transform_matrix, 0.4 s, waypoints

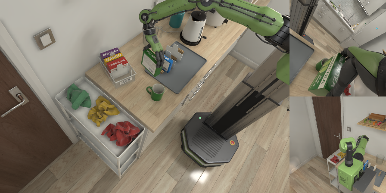R 357 -602 269, 20 -2 -98, 11 99 0, 96, tips 15 -22 117, 21 117 117, 5 116 120, -13 112 118. Base. Camera 980 -215 1049, -44 -28 -85, -66 75 10
matrix: -0.973 0.112 0.203 0.357 0.110 0.994 -0.021 -0.602 -0.204 0.002 -0.979 0.269; gripper: 0.096; thumb: 0.015 -0.022 0.117; index: 0.021 0.117 0.117; middle: 0.005 0.116 0.120; ring: -0.013 0.112 0.118
base: 0.000 0.000 0.000

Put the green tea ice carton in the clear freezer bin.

matrix: -0.972 0.113 0.207 0.354 0.109 0.994 -0.027 -0.602 -0.209 -0.004 -0.978 0.270; thumb: 0.013 -0.019 0.118; index: 0.021 0.107 0.121; middle: 0.005 0.108 0.122
